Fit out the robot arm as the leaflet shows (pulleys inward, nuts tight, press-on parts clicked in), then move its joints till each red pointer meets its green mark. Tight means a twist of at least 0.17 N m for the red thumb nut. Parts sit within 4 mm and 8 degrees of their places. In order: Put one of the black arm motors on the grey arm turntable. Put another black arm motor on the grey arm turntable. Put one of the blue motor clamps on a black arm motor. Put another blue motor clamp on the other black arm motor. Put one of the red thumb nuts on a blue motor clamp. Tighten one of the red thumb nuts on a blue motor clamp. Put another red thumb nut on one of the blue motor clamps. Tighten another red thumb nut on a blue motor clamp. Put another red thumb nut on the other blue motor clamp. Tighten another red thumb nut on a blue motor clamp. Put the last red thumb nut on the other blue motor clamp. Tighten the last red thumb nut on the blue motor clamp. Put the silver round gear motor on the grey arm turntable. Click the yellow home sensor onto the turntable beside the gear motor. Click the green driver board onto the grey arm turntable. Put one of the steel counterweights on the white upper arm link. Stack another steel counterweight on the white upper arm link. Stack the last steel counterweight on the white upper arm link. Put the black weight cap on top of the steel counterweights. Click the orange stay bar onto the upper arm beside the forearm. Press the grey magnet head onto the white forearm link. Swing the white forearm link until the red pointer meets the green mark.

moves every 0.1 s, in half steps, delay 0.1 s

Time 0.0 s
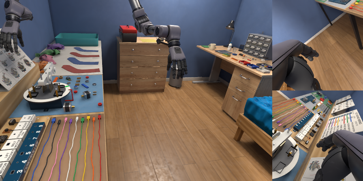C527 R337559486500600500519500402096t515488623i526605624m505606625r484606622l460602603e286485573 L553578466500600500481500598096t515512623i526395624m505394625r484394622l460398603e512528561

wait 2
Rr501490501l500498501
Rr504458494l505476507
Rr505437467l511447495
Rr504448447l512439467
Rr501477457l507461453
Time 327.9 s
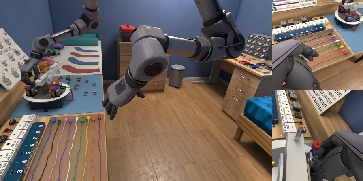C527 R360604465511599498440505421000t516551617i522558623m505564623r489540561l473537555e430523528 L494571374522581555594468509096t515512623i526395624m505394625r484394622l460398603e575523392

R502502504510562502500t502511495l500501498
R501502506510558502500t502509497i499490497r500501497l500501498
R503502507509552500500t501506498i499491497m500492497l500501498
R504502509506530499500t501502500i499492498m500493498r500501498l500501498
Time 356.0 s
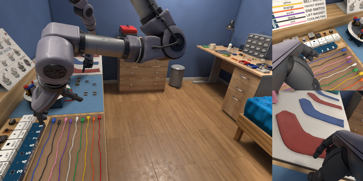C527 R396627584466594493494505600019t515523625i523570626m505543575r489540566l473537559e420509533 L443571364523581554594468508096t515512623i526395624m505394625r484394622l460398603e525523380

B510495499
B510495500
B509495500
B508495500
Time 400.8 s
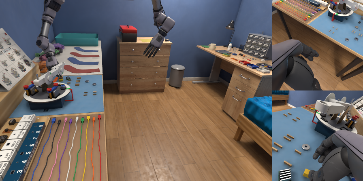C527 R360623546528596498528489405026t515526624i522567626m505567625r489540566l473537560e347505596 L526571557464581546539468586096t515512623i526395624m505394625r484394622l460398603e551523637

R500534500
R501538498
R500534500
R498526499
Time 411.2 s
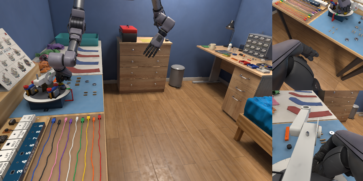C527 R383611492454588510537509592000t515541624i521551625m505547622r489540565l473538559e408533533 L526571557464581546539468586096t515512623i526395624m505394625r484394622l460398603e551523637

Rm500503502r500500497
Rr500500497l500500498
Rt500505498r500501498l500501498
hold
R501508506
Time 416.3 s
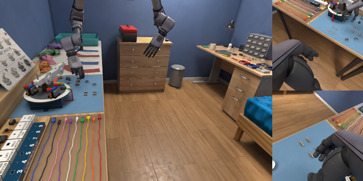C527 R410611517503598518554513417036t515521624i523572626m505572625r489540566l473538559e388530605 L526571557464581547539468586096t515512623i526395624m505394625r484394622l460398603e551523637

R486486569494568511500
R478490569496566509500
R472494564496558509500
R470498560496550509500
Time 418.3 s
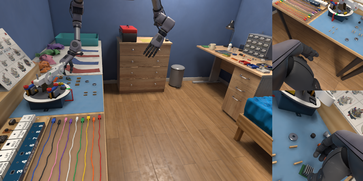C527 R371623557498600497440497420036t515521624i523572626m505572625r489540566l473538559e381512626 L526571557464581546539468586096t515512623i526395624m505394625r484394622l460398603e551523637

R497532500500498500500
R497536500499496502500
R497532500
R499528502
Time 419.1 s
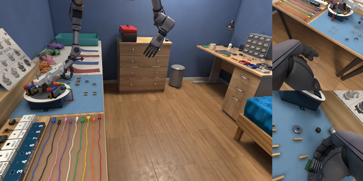C527 R371633557497600496441495419036t515521624i523572626m505572625r489540566l473538559e382518620 L526571557464581546539468586096t515512623i526395624m505394625r484394622l460398603e551523637

Rt500505501i499493500m500495500
Rt500505500m500495500
Rt500507500i499493500m500495500
R500502500t500506500i499493500m500494500
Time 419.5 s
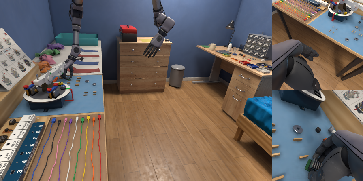C527 R371633557497600497441496419026t515526625i522566626m505567626r489540566l473538559e382518620 L526571557464581546539468586096t515512623i526395624m505394625r484394622l460398603e551523637

Rt500505500i499493500m500494500
R500500500t500500499i500498499m500494499
Rt500507498i500495498m500498499
Rt501516495i499492497m500495497r500501498l500500499
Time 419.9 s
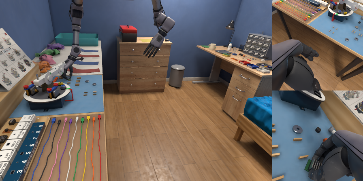C527 R371633557497600497441496419020t515527625i522562626m505562626r489540566l473538559e382518620 L526571557464581546539468586096t515512623i526395624m505394625r484394622l460398603e551523637

Rt502525492i499488496m500492496r500500497l500500497
Rt503525492i499487496m500490496
Rr500500497
Rr500500497l500500498
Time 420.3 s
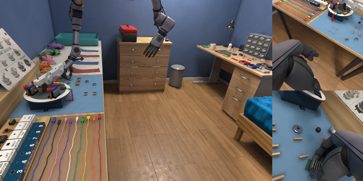C527 R371633557497600497441496419017t514530624i522562626m505562625r489540563l473538557e382518620 L526571557464581546539468586096t515512623i526395624m505394625r484394622l460398603e551523637

Ri499486495m500490495l500500498
Rr500500497l500500498
R500496500l500501498
R500476500
R497456498r500501498l500501498
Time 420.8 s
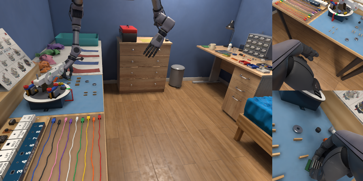C527 R371633557497600497441496419016t515530624i522561626m505562625r489540559l473538554e381518620 L526571557464581546539468586096t515512623i526395624m505394625r484394622l460398603e551523637

R486448485498504499500
R472448464497510500500
R460456437497518500500m500491496r500501499l500501499
R451466416497526500500
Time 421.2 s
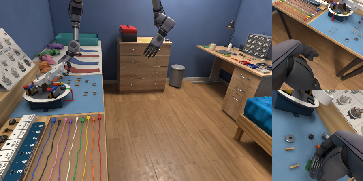C527 R368622553498600496439495421016t515530624i522561626m505562625r488541557l472539552e378513624 L526571557464581546539468586096t515512623i526395624m505394625r484394622l460398603e551523637

R453474402496532502500
R460476397496538502500r500501499
R468478396499544502500
R473480392500548500500
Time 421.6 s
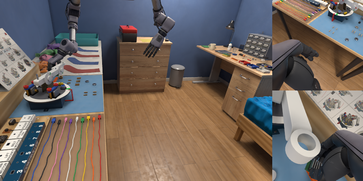C527 R359617536497600494424494435016t515530624i522561626m505562625r488542556l472540551e376519615 L526571557464581546539468586096t515512623i526395624m505394625r484394622l460398603e551523637

R479480392502552501500
R481478386502556501500
R487484385502558501500
R492490391503558502500
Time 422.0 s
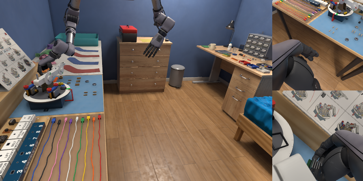C527 R353612510497600496404496472016t515530624i522561626m505562625r488543556l472540551e379531594 L526571557464581546539468586096t515512623i526395624m505394625r484394622l460398603e551523637

R505498404504556501500
R515504424503546500500
R526508452502526501500
R532508477502510501500
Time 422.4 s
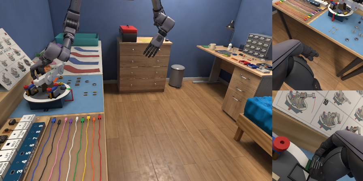C527 R353611489497600500401497511016t515530624i522561626m505562625r488543556l472540551e388538565 L526571557464581546539468586096t515512623i526395624m505394625r484394622l460398603e551523637

R522506494
Rt504524491
hold
hold
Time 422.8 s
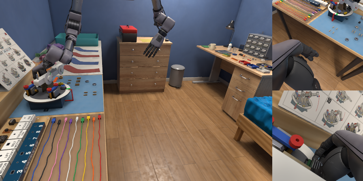C527 R358612487496600501401496515016t515530624i522561626m505562625r488543556l472540551e393539560 L526571557464581546539468586096t515512623i526395624m505394625r484394622l460398603e551523637

R501502498497502500500
R501504498496502499500
R501504498
R500502500
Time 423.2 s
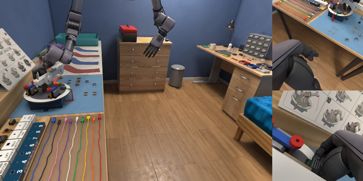C527 R358613486496600499401497516016t515530624i522561626m505562625r488543556l472540551e393539560 L526571557464581546539468586096t515512623i526395624m505394625r484394622l460398603e551523637

R500504500
R500508500
hold
R500504500
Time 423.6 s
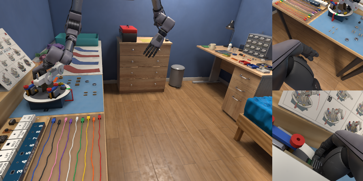C527 R358614486496600499401497516016t515530624i522561626m505562625r488543556l472540551e393539560 L526571557464581546539468586096t515512623i526395624m505394625r484394622l460398603e551523637

hold
hold
R500504500t504528489i499484494m500489495
R500508503t505537483i498479492m500484493
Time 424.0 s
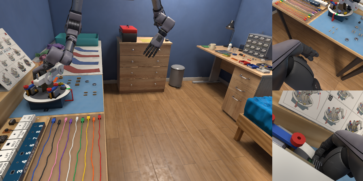C527 R358615486497600499401497516016t515530624i522561626m505562625r488543556l472540551e393539559 L526571557464581546539468586096t515512623i526395624m505394625r484394622l460398603e551523637

R501512506t506538482i498478491
R501516508500502500500
R503520510m500484493
R502524511500500500500t505538482i498479491m500483492
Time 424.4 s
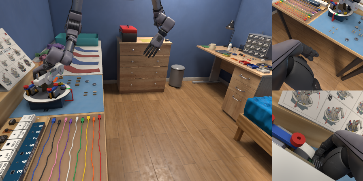C527 R358615486496600498401497517015t515531624i522561626m505562625r488543556l472540551e393539560 L526571557464581546539468586096t515512623i526395624m505394625r484394622l460398603e551523637

R502528514
R504532515
hold
hold
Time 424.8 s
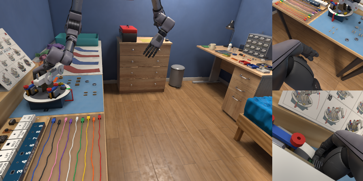C527 R358615486496600497401497516015t514531624i522561626m505562624r488543556l472540551e393539560 L525571557464581546539468586096t515512623i526395624m505394625r484394622l460398603e551523637

R502532517
hold
R504530515
R501516508
R502504501
R500498500
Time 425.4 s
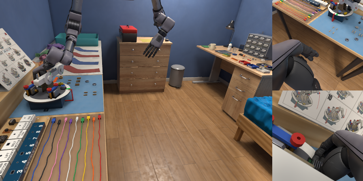C527 R358615486497600497401497517015t514531624i522561626m505562624r488543556l472540551e393539560 L526571557464581546539468586096t515512623i526395624m505394625r484394622l460398603e551523637

R500496500
R500496500
hold
hold
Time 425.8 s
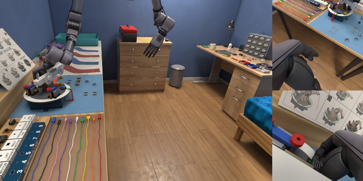C527 R358614486496600498401497517016t514531624i522561626m505562625r488543556l472540551e393539560 L526571557464581546539468586096t515512623i526395624m505394625r484394622l460398603e551523637

hold
R500502500
R500504500t504529488i499484494m500487494
R500504500t501511497i500494498m500495498
Rt500499500i500501500m500501500
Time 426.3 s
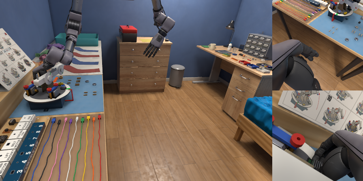C527 R358614486496600498401497517016t514531624i522561626m505562625r488543556l472540551e393539560 L526571557464581546539468586096t515512623i526395624m505394625r484394622l460398603e551523637

hold
Ri500501500m500501500
Rt500500499i500501500m500501500
Rt500498500i500503500m500503500
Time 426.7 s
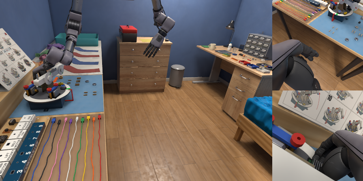C527 R358614486496600498401497517020t514528624i522563626m505564625r488543556l472540551e393539560 L526571557464581546539468586096t515512623i526395624m505394625r484394622l460398603e551523637

Rt501494500i501507500m500507500r500499503l500499502
Rt501493500i501507499m500507500r500499505l500498505
Rt501496500m500504500r500499506l501498506
Rt500499500r500499506l500499505
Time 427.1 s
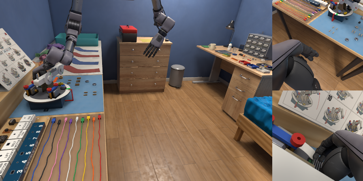C527 R358614486496600498401497517031t515524624i522569626m505570625r488542558l473539553e393539560 L526571557464581546539468586096t515512623i526395624m505394625r484394622l460398603e551523637

Rt500501500m500499500r500499505l500499503
Rr500499504l500500502
hold
Rl500500501
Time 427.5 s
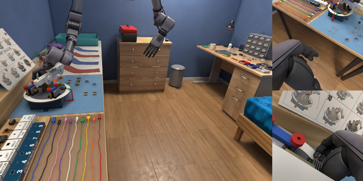C527 R358614486496600498401497517033t515523624i523571625m505570625r489541565l473537558e393539560 L526571557464581546539468586096t515512623i526395624m505394625r484394622l460398603e551523637

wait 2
R500490500t500503500i500498500m500497500
R500480500t500504500i500496500m500495500
R503480500t500504500m500495500
R504484501t500504500i500496500m500495500
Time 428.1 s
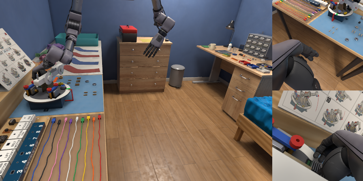C527 R358612486496600498401497517028t515525624i522569625m505568625r489540566l473538559e393539560 L526571557464581546539468586096t515512623i526395624m505394625r484394622l460398603e551523637

R504492501t500503500i500496500m500495500
Rt500503500m500495500
Rt500503500i500496500m500495500
Rt500504500i500496500m500495500
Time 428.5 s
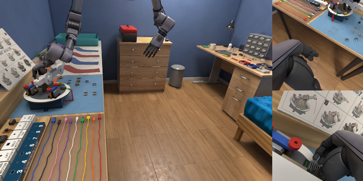C527 R359610486496600498401497517019t515529624i522564625m505561625r489540566l473538559e392539561 L526571557464581546539468586096t515512623i526395624m505394625r484394622l460398603e551523637

Ri500496500m500495500
Rt500504500i500496500m500495500
Rt500504500i500496500m500495500
Rt500504500i500496500m500495500
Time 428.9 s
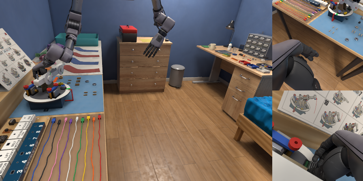C527 R359610486496600498401497517010t515533624i522560625m505555625r489540566l473538559e392539561 L526571557464581546539468586096t515512623i526395624m505394625r484394622l460398603e551523637

Rt500504500i500496500
Rt500504500i500496500
R500504500t500504500i500496500
R500508500t500504500i500496500
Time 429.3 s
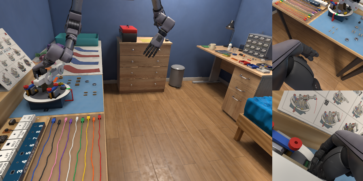C527 R359610486496600498401497517000t515538624i521555625m505551625r489540566l473538559e392539561 L526571557464581546539468586096t515512623i526395624m505394625r484394622l460398603e551523637

R500510503t500504500i500497500
R502512504t501507498i500497499m500497499r500500499
Rr500500498l500500499
R501512506l500500498
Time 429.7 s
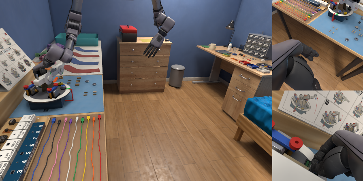C527 R359611486496600498401496517000t515540625i521552625m505550625r489540566l473538559e393539561 L526571557464581546539468586096t515512623i526395624m505394625r484394622l460398603e551523637

Rr500500498
hold
hold
R501516508
R502520511
